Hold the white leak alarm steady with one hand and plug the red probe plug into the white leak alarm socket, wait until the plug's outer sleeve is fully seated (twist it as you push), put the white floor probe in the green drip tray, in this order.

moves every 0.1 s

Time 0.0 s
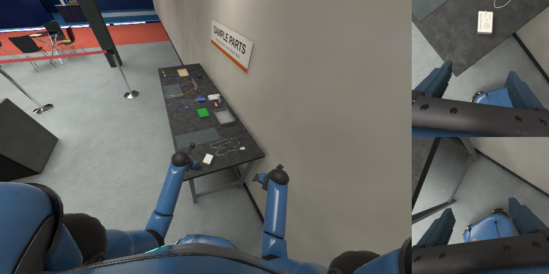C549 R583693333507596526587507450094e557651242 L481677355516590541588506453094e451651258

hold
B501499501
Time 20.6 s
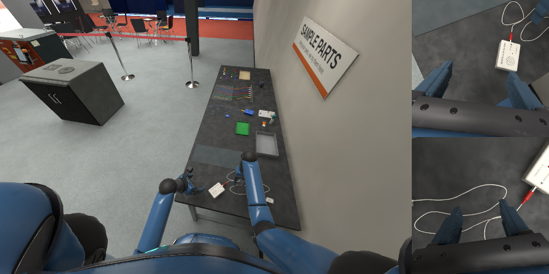C549 R554699332502598479401504513064e556648265 L485684331546578542568500427093e445648228

R539500486497464491500 L470489512499497501500
R539500486495464491506 L480493508
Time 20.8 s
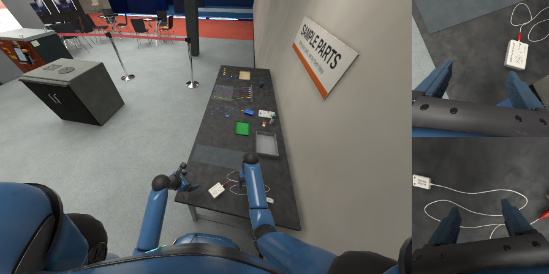C549 R563698330514597480402511486071e556649262 L479682333544579543570500428093e448649230

R538500486492464491500 L491496504500499501500
R538499485489465491507 L497499502
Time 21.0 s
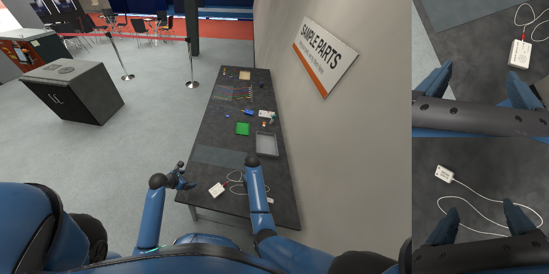C549 R571698327526595480410516459077e557649259 L476681334544579543570500429093e449649230

R537499484487466491500
R535499484484466491507 L500500500
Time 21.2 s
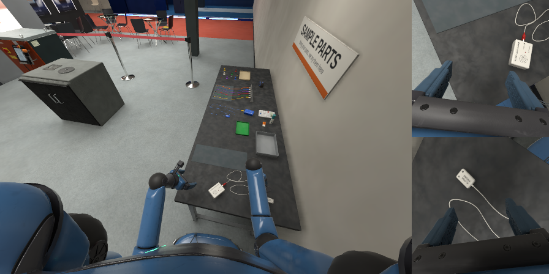C549 R580698323537591479425516436084e557650256 L476681335543579543570500429093e449649231

R534499484482468491500
R531500484482471492503
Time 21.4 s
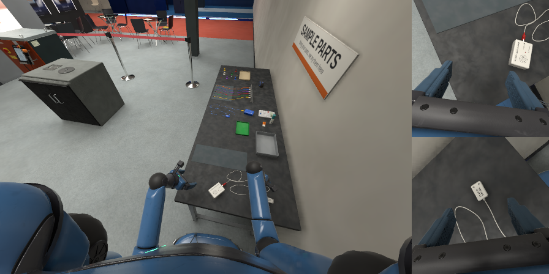C549 R587698320548585478444511418091e557650253 L476681335543579543570500429093e449649231

R523501487485478493500
R515501492489486495500
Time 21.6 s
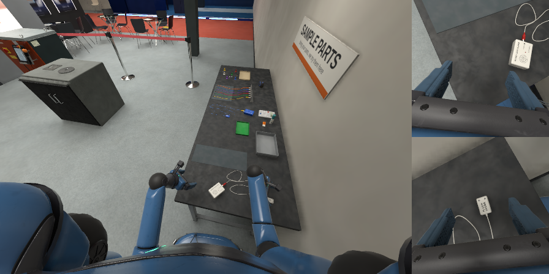C549 R593698317557579478459504409094e557651250 L476681335543579543570500429093e449649231

R507501496495493498500
hold
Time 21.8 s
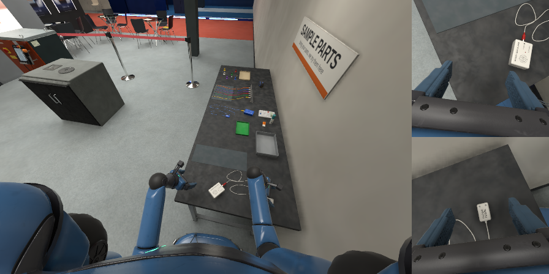C549 R594698316559577478465500406094e557651249 L476681335543579543570500429093e449649231

hold
hold
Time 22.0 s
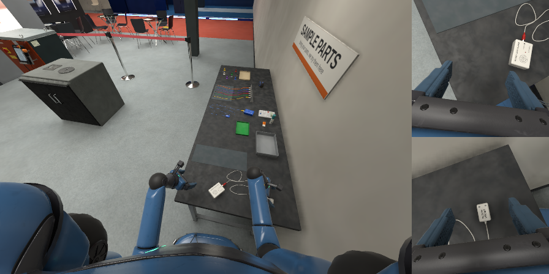C549 R594698316559577478465500406094e557651249 L476681334543579543570500429093e449649231

R502511498499498499467
R504522497499497499460
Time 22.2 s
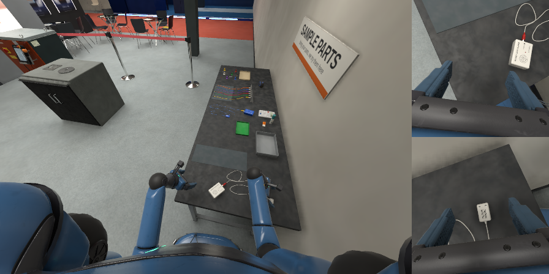C549 R595700316560577479466500406094e557651249 L476681334543579543570500429093e449649231

R504526497499498499460
R503523498500499499460
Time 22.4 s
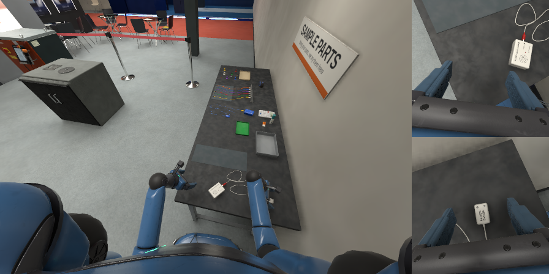C549 R596706315561576479468499405083e557651249 L476681335543579543570500429093e449649231

R502513499501499500467
R501504500
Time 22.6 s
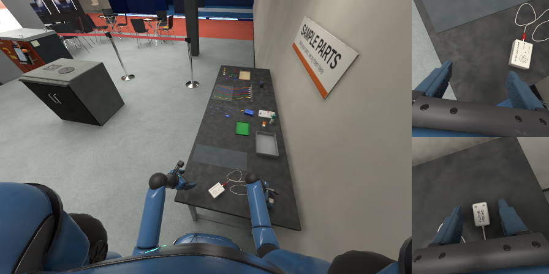C549 R596709315562576480469500405054e557651248 L476681334543579543570500429093e449649231

R500500500
R500500500500500500460
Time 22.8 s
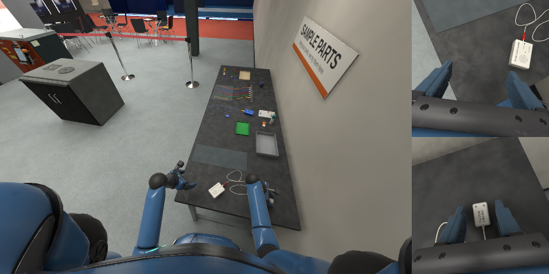C549 R596709315561576480469500405050e557651248 L476681334543579543570500429093e449649231

R500500500500500500460
R500499500500500500464
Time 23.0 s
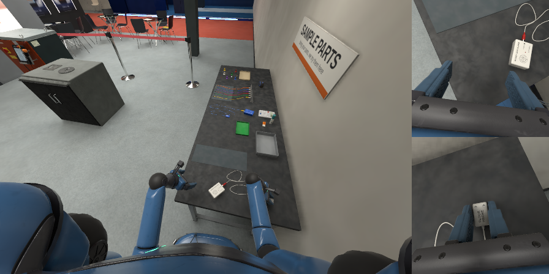C549 R596709315561576480469500405026e557651248 L476681335543579543570500429093e449649231

hold
hold
hold
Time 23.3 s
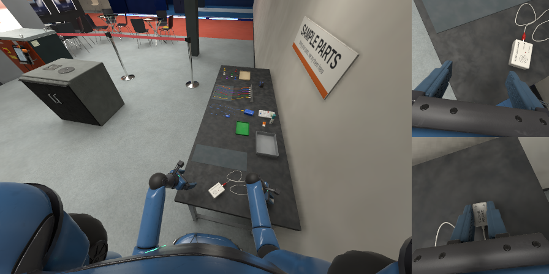C549 R596709315561576480469500405025e557651248 L476681334543579543570500429093e449649231

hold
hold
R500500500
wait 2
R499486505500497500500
